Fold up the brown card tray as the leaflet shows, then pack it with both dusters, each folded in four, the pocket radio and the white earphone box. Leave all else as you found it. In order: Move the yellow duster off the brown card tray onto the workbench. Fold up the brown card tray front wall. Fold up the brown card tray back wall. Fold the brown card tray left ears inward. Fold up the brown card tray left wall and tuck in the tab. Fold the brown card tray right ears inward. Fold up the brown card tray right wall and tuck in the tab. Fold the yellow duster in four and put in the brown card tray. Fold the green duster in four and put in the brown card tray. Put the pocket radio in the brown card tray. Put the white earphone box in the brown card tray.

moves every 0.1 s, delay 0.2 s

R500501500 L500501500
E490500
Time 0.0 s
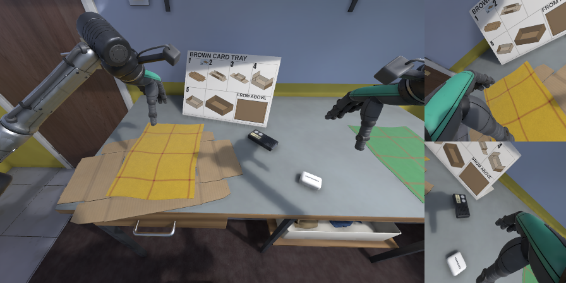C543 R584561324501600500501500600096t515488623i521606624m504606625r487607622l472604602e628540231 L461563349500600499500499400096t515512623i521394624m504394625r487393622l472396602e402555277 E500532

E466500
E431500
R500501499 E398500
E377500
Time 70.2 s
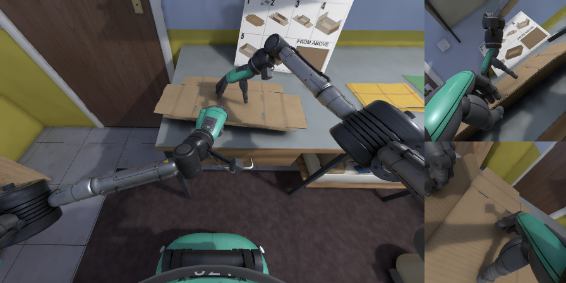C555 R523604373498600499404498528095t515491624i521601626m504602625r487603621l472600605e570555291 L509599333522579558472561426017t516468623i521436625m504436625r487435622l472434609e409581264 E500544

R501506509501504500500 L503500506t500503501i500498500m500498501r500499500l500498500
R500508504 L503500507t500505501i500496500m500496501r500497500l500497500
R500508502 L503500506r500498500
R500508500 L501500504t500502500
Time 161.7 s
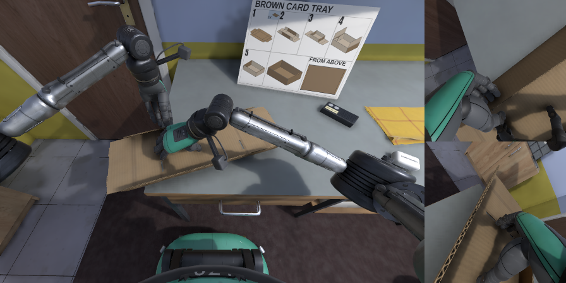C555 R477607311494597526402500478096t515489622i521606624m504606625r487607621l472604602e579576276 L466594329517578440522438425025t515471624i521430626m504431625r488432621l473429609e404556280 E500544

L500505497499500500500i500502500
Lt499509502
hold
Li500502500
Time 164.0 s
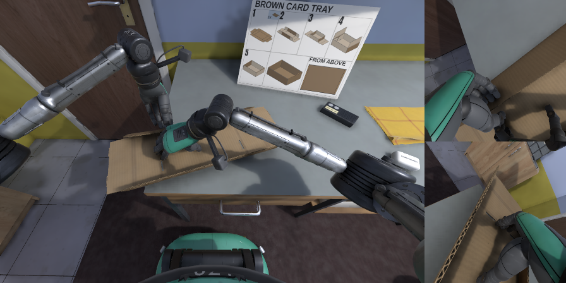C555 R477607311494597525402499478096t515488622i521603625m504606625r487607621l472604602e579576276 L466594328517578440522438425027t515474624i521432625m504433625r488432621l473429609e403556279 E500544

Ri500504498
Rt500505501
Ri500505498
hold
Ri501505498 Li500502500
Ri501506498
hold
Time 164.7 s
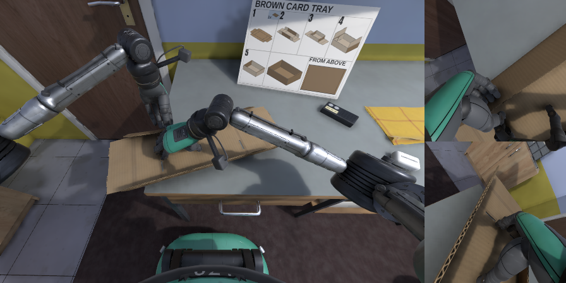C555 R477607311494597525402500478096t515488622i521604625m504606625r487607621l472604602e579576276 L466594328517578440522438425027t515474624i521432626m504433625r488432621l473429609e403557279 E500544

hold
Ri500501500
Ri500498501
Ri500497501
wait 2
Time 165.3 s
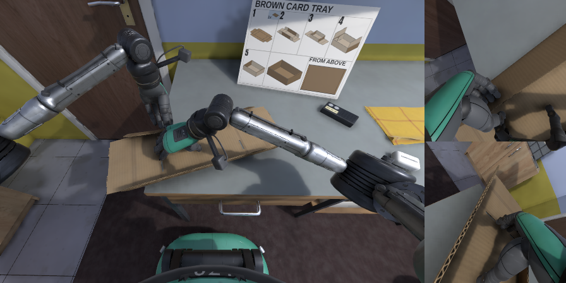C555 R477607311494597526402500478096t515489622i521606624m504606625r487607621l472604602e579576276 L466594328517578440522438425026t515474624i521433626m504433625r488432621l473429609e403556279 E500544

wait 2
L501505497i500503499l500501500
L501507496
L502509495498500500500r500501500
L502510494t500495499i500504499
L502510493497501499500t501491498i500505499m500502499l500501500
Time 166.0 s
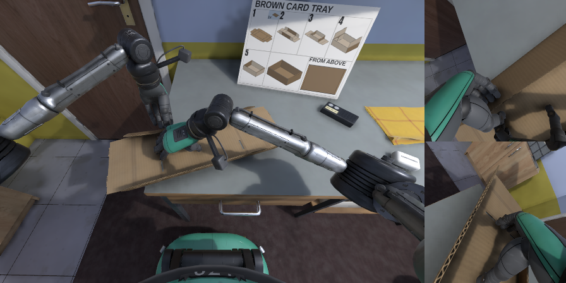C555 R477607311494597526402500478096t515488622i521606624m504606625r487607621l472604602e579576276 L466595328517579441522438425026t515474624i521433625m504433625r488432621l473430609e403557279 E500544

Lt501488497i500507499m500503499
Ri499499500 L502509494497501500500
Lt499507502i500500501m500499501
Li500499501
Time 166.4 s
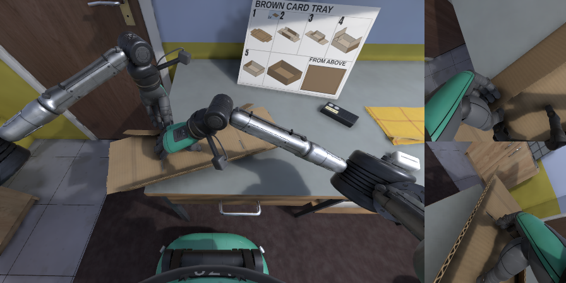C555 R477607311494597525402500478096t515488622i521606624m504606625r487607621l472604602e579576276 L466595328518578440522438425015t516464622i521434625m504435624r488433621l473431609e403557279 E500544

Li500498501
hold
hold
Ri501500500
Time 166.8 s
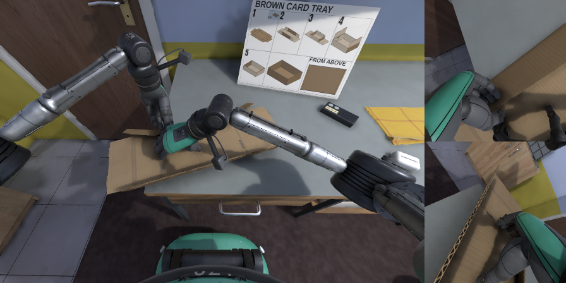C555 R477607311494597526402500478096t515488622i520605624m504606625r487607621l472604602e579576276 L466595328518578440522438425024t515473625i521434625m504433625r488433621l473431609e403557279 E500544

hold
L502508494
L502507495i500498501r500499500l500499500
L501504497
L501501499498501500500t500501500i500497502
Rt500505501 L500498503499501500500i500497501m500499500l500499500
L498495506500500501500i500498501
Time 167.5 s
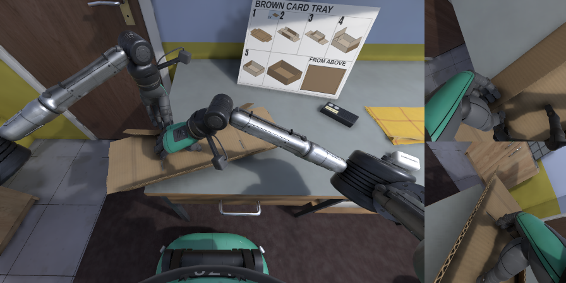C555 R477607311494597526402500478096t515488622i521606624m504606625r487607621l472604602e579576276 L466595328518578440522437425026t515473625i521432626m504433625r488432621l473430609e403557279 E500544

L497494509501500501500t501502500i500497500m500498500r500498500l500498500
Rt501504501 L497493511t501500500i500499500m500500501r500500501l500500501
L496494512501500500500t500503500i500496500m500497500r500497500l500497500
L496494513501500500500t500500499i500500499m500501500r500501500l500501500
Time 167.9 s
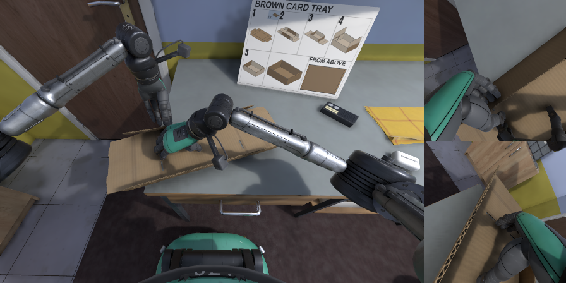C555 R477607311494596526402500478096t515489622i521606624m504606625r487607621l472604602e579576276 L465591331517579441522438424029t515475625i521430626m504431625r488431621l473429609e405555281 E500544

L496496514502500501500t500504500i500497499m500496499r500496500l500496500
L496498514t500501500i500501499m500499500r500499500l500499500
L496500514502500500500t500505500i500497500m500495500r500495500l500496500
L495501515502500500500t500502500i500499500m500498500r500499500l500499500
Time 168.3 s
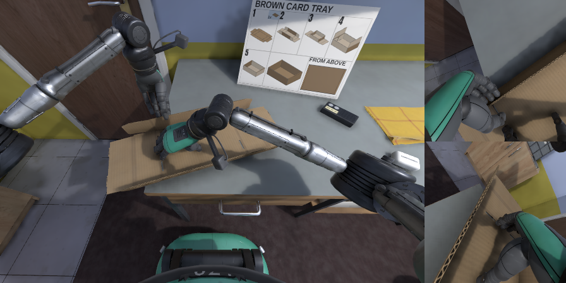C555 R477607311494596526402500478096t515488622i521606624m504606625r487607621l472604602e579576276 L464589336516580442523440423034t515477624i521428625m504429625r488429622l472426609e406553283 E500544

L494503515502500501500t500504500i500496500m500496500r500496500l500496500
L494505514502501501500t500501500i500499500m500499500r500499500l500499500
L494502512503503501500t500504500i500496500m500497500r500496500l500496500
L492497510505506501500t500501500i500499500m500499500r500499500l500499500
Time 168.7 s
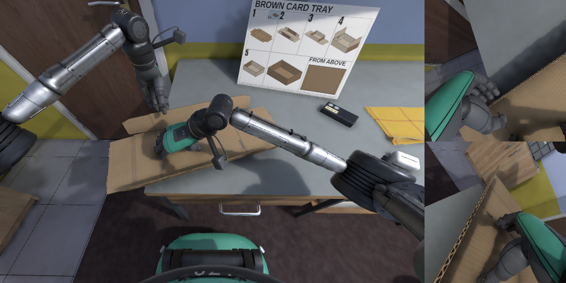C555 R477607311494596526402500478096t515489622i521606624m504606625r487607621l472604602e579576276 L462589342515582444522442422040t515480624i521426625m504425625r488426622l472424609e408552284 E500544

L490490507507509501500t500504500i500496500m500497500r500496500l500496500
L488486505508511501500t500501500i500499500m500499500r500499500l500499500
L488485504509511501500t500504500i500496500m500496500r500496500l500496500
L489486504508511501500
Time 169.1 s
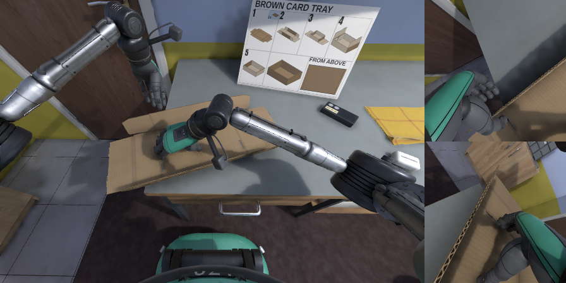C555 R477607311494596526402500478096t515489622i521606624m504606625r487607621l472604602e579576276 L457586346508586450514450415045t515483624i521423625m504423625r488423622l472421609e405550283 E500544

L492490503506508501500m500498500
L496495502503505501500
L498499501
hold
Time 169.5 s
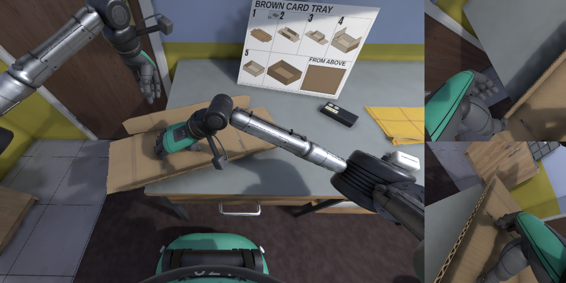C555 R477607311494596526402500478096t515488622i521606624m504606625r487607621l472604602e579576276 L454581347501591458504458409051t515486624i521420625m504420625r488420622l472418609e402549281 E500544

hold
hold
hold
Rt501504501
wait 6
R501507502 B500500501
R502507503499500502500 B499499503
R503507504499501502500 B499498506
R505507504 B498498508
